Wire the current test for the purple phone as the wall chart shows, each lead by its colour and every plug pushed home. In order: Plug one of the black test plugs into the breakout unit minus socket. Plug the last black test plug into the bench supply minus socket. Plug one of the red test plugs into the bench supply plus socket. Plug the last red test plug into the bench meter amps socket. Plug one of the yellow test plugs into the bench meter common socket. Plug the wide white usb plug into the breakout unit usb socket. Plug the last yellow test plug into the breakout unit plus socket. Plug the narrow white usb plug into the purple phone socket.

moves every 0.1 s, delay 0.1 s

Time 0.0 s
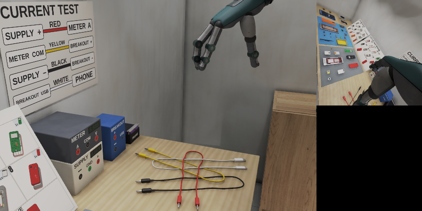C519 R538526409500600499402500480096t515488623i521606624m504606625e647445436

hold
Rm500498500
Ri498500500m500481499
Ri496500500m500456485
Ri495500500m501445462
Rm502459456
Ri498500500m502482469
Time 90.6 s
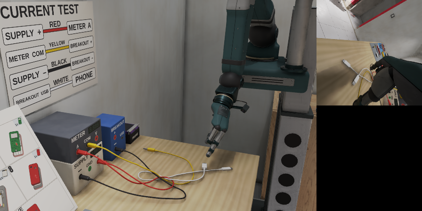C519 R542606471460592496485489402065t515492624i515602625m506544574e573473517

R495501497491520483500t500513502i500486503m500500498
R496502497490520483500t500505500i500494500m500499500
R496502498490520483500t500504499i500495499m500500501
R496502498490520484500t500504494i500496493m500500501
R496503498490520484500t501506494i500493494
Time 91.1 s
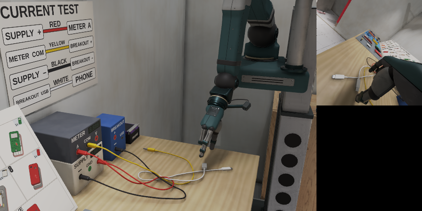C519 R541607469489599488446484418049t515503625i515592626m506543574e571474518

R496504498491520484500t500512499i500489501m500500498
R496505498490520484500t500500498i500499497m501500500
R496507498490520484500t500505492i501492486m500500501
R496509499491520484500t501504485m500500501
R497512500493515488500t501507488i501493490
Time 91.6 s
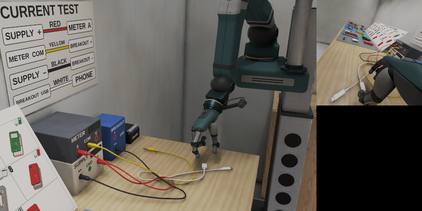C519 R540610467511594469415493447035t516512619i516580618m507543574e568477517

R498515500495508494500t500507493i500499497
R499511500498503498500t500501498i500497499
Rt500503499i500496499m500500499
R500501501500500500500t500507498i501492497m500500497
Rt500501500i500499500m499500500
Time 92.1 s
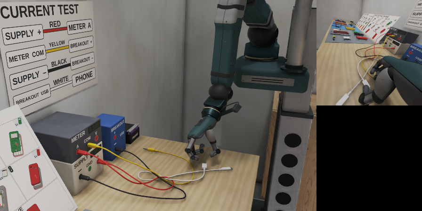C519 R539615467517590460408500461023t516520607i517573607m506544574e565483515

Rm500500501
R500505500498502499500t500498501
R500512500495505498500
R500515500494505498500
R500515500495504499500
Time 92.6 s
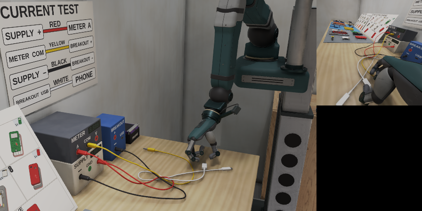C519 R539618466517588456406500465021t516522607i517571607m506544574e564486513

R500512500497502499500
R500508500
R500504500
hold
R500501501500500500500t500504500i500497500
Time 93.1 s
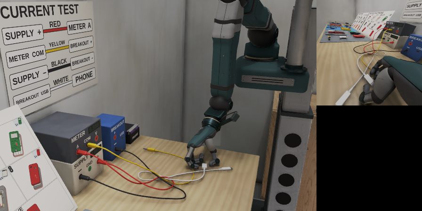C519 R539623466516586451405500468020t517522606i517571607m506544574e562492510

Rt501505500i501495500
R499501500
R499501500t500503500i500496500
Ri500496500
Rt499502500i500496500
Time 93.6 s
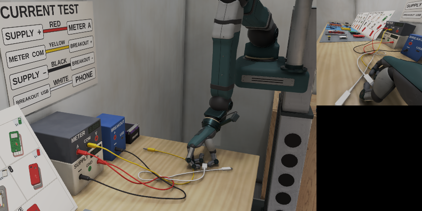C519 R539623466516586451405500468013t518527606i517566607m506544574e562492510

Rt500503500i501495500
Rt500504500i501495500
Ri501495500
Ri500498500
Rt500502499i500497499m500500499
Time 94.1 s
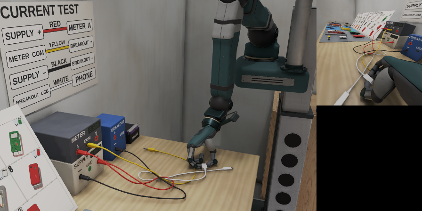C519 R539623466516586451405500468007t518530606i518561608m506544574e562492510

Rt500506497i501493496m500500497
Rt501510496i502489495
Rm500500497
Rt501507498i501492497m500500497
Rt501508497i501492496m500500497
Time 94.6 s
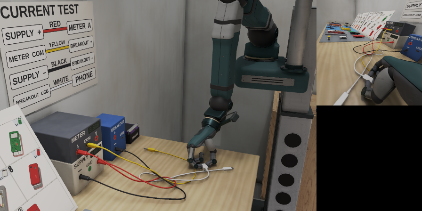C519 R539623466516586451405500468004t517532606i519559608m506544571e562492510

Rt501509496i501490495m500500497
Rt501510495i502489494m500500497
Rm500500497
Rm500500497
Rm500500497
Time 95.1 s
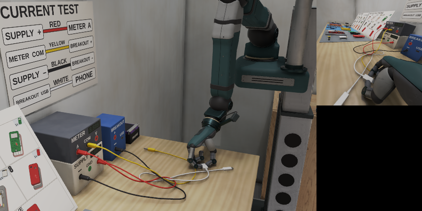C519 R539623466516586451405500468004t517533606i518559608m506544566e562492510

hold
hold
R501499503t501509496i502490495m500501499
R502498507500501500500t501507497i501491496
R503499510t501505498i501493497
R504500512501500500500t500502499i500495498
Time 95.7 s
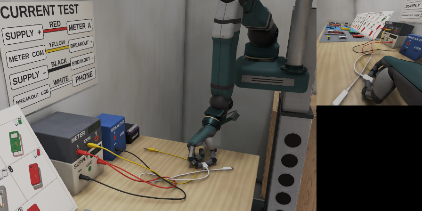C519 R539623468516586451405500469004t517533606i518559608m506545563e562492511

R502500507506495502500i501496498m500500502
R501500502512489505500m500499503
R500499499514486506500m500499504
R500499499513485506500
R500499499512484507500
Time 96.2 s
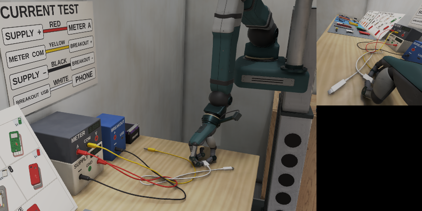C519 R540623471516594469411500454004t517533607i518560609m506544566e562488513

R500499499512483508500
R500499499511483508500
R500499498509484508500
R501500498508483509500
R501500499508483509500
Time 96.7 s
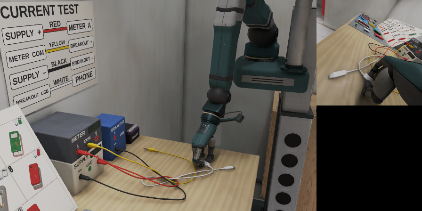C519 R540623472507600493430500428004t517532607i518560608m506544567e564485513

R501500500508483509500
R501500500507483510500
R501499499506483511500
R501500499505483511500
R501500499505483512500
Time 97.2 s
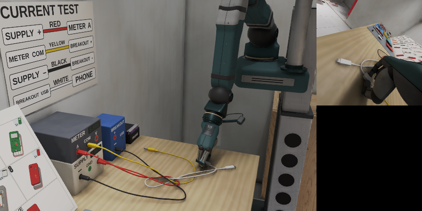C519 R539623472487599506457500410004t518532607i518559608m506544567e566484513

R502500500504483512500
R502500500504484513500
R501501501503484513500
R501501501502485514500
R501501500501485515500
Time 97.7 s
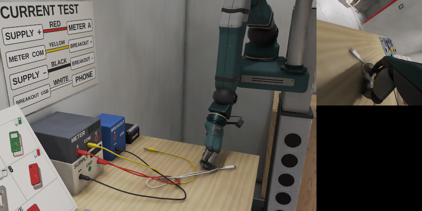C519 R539623471462592505488500401004t518532607i518559608m506544567e567485511

R502501500500486516500t500503498m500500501
R502501501499487516500
R501501501499487517500m500501500
R501501501498489516500
R501501501498493510500m500500499
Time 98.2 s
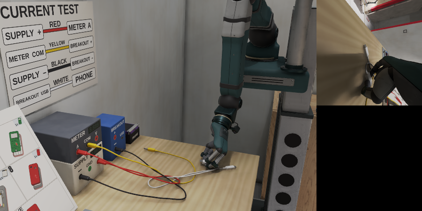C519 R539622471436577491514500401004t518533606i518560608m506544567e567490508

hold
R500501501500500501500
R500501501500500500500
hold
hold
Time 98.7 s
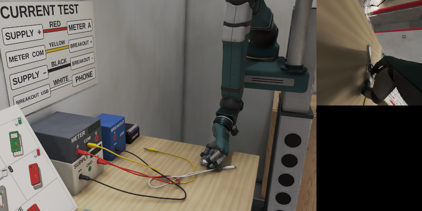C519 R539622471432572488517500402004t518533606i518560608m506544567e567493506

hold
R499491500t500504498i501495498
R496481500500501499500t500507497i501492497
R485474500500504498500t500508496i501490496m500500498
R474473500500507496500t500505497i501493497
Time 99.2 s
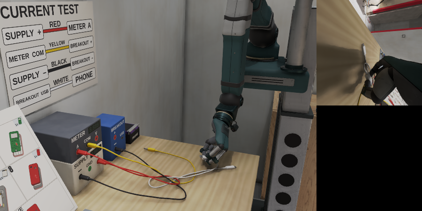C519 R537617471433573489516500401003t518533606i518559608m506544566e568489508

R464481499501510495500t500504498i501495498m500501497
R459492499501511494500
R462506499500510495500t500505498i501494497
R470517500500508496500i501493496
R481521500500505498500t501507497i502492496
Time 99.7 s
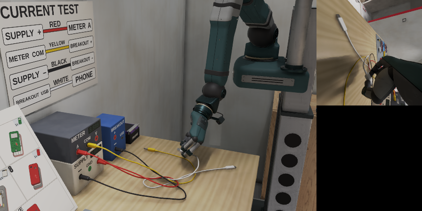C519 R518613471439579501498500400004t517533606i518559609m506545563e563482516

R490520500500502499500t501508496i502491496
R496517500t502509495i502491495
R499512501t501506497i500494497m500500499
R500506501t501504498i500495498
R501502500
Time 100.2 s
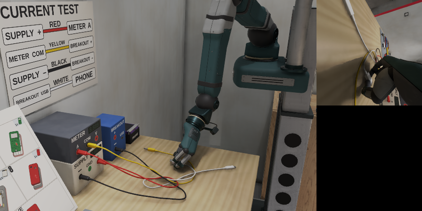C519 R514622471440580503495500400004t518533606i518559608m506545563e558491514

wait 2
Rt500503498i501496498
Rt500501499i500498499
Rt500499500i500501500
Rt500496500i500503500
Rt500495500i500505500
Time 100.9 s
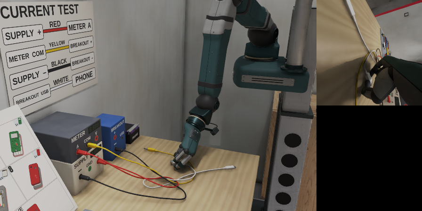C519 R515622471440580503495500400005t518532607i518560609m506545562e558492514

Rt499491500i499510499m500499505
Rt499495500i498510499m500499506
Rt500498500i499506499m500500506
Rt500501500i499500500m500500506
Ri500498500m500500506
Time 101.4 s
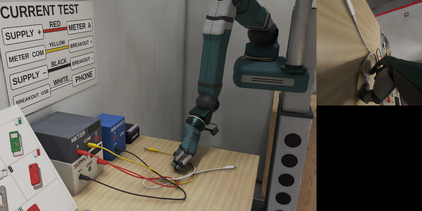C519 R515622471440580503495500400018t517525606i517571607m506544569e558492514

Ri500498500
hold
Ri500499500
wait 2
R503499502
R507499503
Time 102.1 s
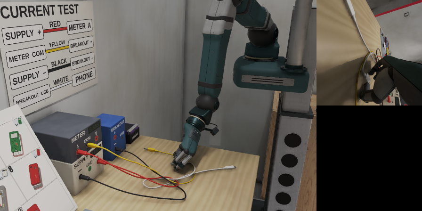C519 R515622471440580503495500400016t517526606i517568608m506544574e558492514

R508500503500499500500
R507501503t501505500i501495500
R504501502
R501501500i500495500
R500501500t500502500i500495500
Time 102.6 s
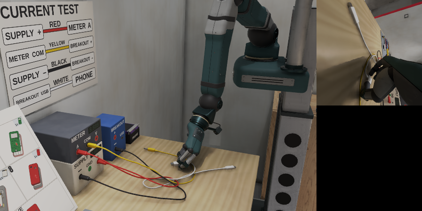C519 R518622472440580502496500400010t518529607i518564608m506544574e559491514

Ri500495500
Rt500502500i501495500
Ri500498500
Rt500501499i500498499
Rt501503498i501496498m500500497
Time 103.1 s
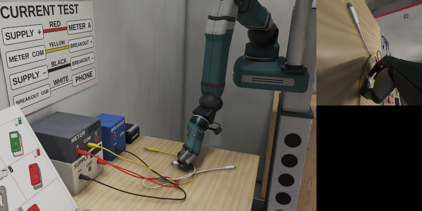C519 R518622472440580502496500400006t517531607i518560608m506544574e559491513

Rt501505497i501494497
Rm500500497
Rt500505499i501493497m500500497
Rt500506498i502491496m500500497
Rt501512495i503486493m500500497
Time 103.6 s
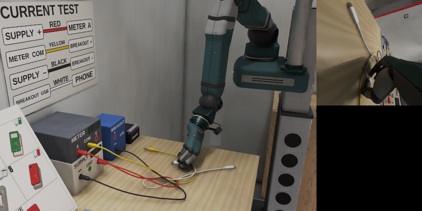C519 R518622472440580502496500400004t518533606i518560608m507544569e559491513

R500499501t501516492i504483490m500500497
R500492501m500500497
R496481502500501500500t501517491i501482489m500500497
R486472506500504498500t501514493i503485491m500500497
R476468511500508497500t500509496i502489494m500500497
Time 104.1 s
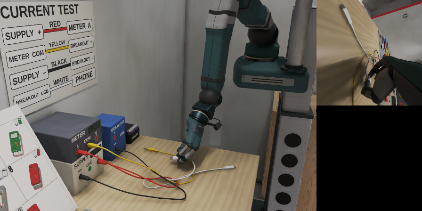C519 R517617473441580503495500400004t518533606i518559609m507544565e560488515

R466469514499510496500t500508496i501491494m500501498
R461473517499511496500
R458487519499512496500
R456502520499512496500t501509496i502489494
R458509518500510497500t501511494i503487492
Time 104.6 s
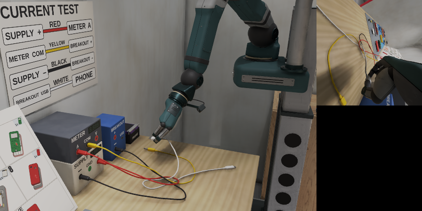C519 R498605482449585513475499403004t518533606i518559608m507545562e557478527

R463510516500508498500t501513493i503486491
R469507514500506499500t501515493i501484490
R475505511501504500500t502516491i499483489
R482503508501502501500t502516491i503484489
R487501506t501512494i503487492
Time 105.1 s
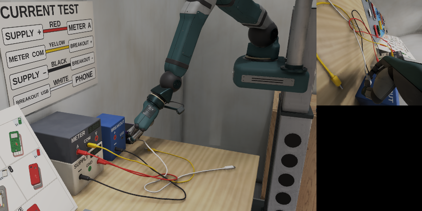C519 R480609489453586520463501407004t518533607i518559609m507545562e548484531

R493500504t501508496i502491494
hold
R500499501500500500500
hold
R500500500
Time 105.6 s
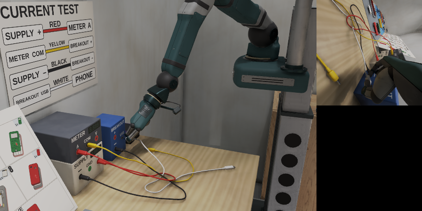C519 R478609490453586520462501407004t518533607i519559608m507545562e547485532

hold
R499501500500499503500
R497501501499498506500
R497501501500498505500
R498500501
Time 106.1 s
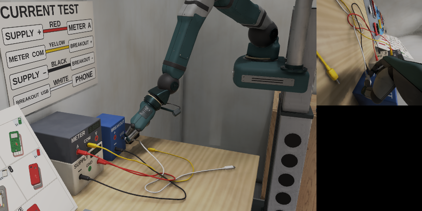C519 R477610491448583519464499407004t519533607i519559608m507545562e547486531

R498500501500500501500
R497500501
R496500501
R495500502
R495500502500500501500t500509496i502489494
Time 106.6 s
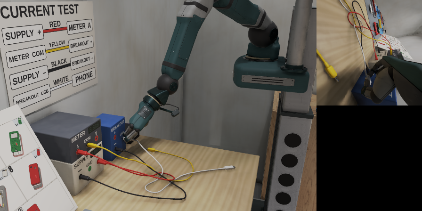C519 R475610491447582519464499407004t519533606i519559608m507545562e546487532

R494500502500500501500t500511495i502487493
R493501503t500513494i502486492
R493501502500500501500t499515493i501485491
R493501502t500516491i502483489
R493500503t500517491i504482489
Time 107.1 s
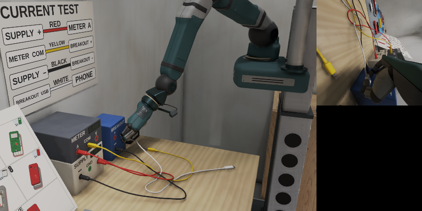C519 R473610492445581520465499406004t520533606i518559608m507545562e545488532

R493500502500501500500
R493501502t499517491
hold
R499500501500500500500
hold
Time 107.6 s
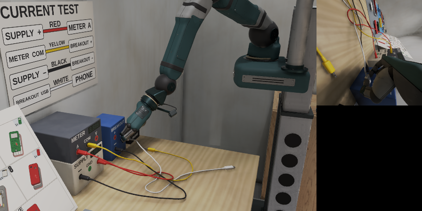C519 R473609492445581520465499406004t521533606i518559608m507545562e545488532

R498501501
hold
R498501501
hold
R498501501499501500500t499513494i502487493
R499501500t500504498i501496498
